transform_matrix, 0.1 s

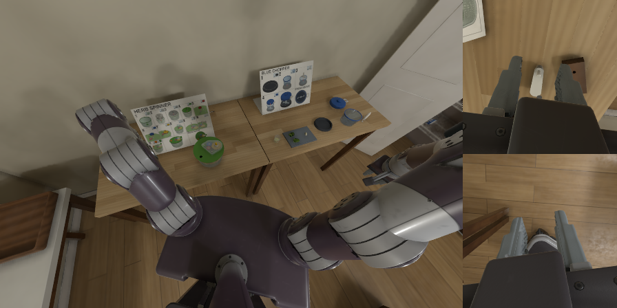R 337 -476 316, 23 -25 -94, -71 -70 1, 34. L 319 542 116, 2 9 -100, -89 -46 -6, 40. Base. Camera 8 14 871, 50 10 -86, 20 -98 0
right matrix: 0.659 -0.715 0.233 0.337 -0.671 -0.699 -0.246 -0.476 0.339 0.006 -0.941 0.316; gripper: 0.034
left matrix: 0.465 -0.885 0.020 0.319 -0.883 -0.461 0.088 0.542 -0.069 -0.059 -0.996 0.116; gripper: 0.040
base: 0.000 0.000 0.000

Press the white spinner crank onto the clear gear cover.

right matrix: 0.659 -0.715 0.232 0.337 -0.671 -0.699 -0.247 -0.476 0.339 0.007 -0.941 0.316
left matrix: 0.478 -0.878 -0.009 0.292 -0.874 -0.477 0.087 0.589 -0.080 -0.034 -0.996 0.106
